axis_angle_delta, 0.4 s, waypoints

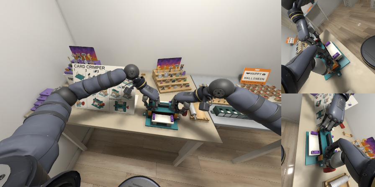R 492 -97 112, 0 -1 -100, 45 89 -1, 18, tips 15 29 124, 24 62 125, 6 62 124, -9 40 58, -21 40 53. L 476 54 112, 0 0 -100, 3 100 0, 16, tips 15 -32 124, 24 -63 124, 5 -62 125, -10 -40 59, -21 -40 54. Base. Camera 130 21 522, 72 18 -67, 25 -97 0

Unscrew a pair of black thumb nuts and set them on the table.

right position: 0.1 0.0 0.0; rotation: 0.01 0.01 1.00 45.7; gripper: 0.4; thumb: 0.0 1.1 -0.3; index: -0.1 -0.6 -0.1; middle: 0.0 -0.3 -0.1; ring: -0.1 0.3 -0.2; little: 0.0 0.2 -0.2
left position: 0.0 -0.1 -0.1; rotation: -0.01 0.00 1.00 45.1; gripper: 0.4; thumb: -0.1 -0.3 -0.1; index: -0.1 0.0 0.0; middle: 0.2 0.2 0.0; ring: 0.0 -0.1 -0.2; little: 0.0 -0.1 -0.2
base: 0.0 0.0 0.0
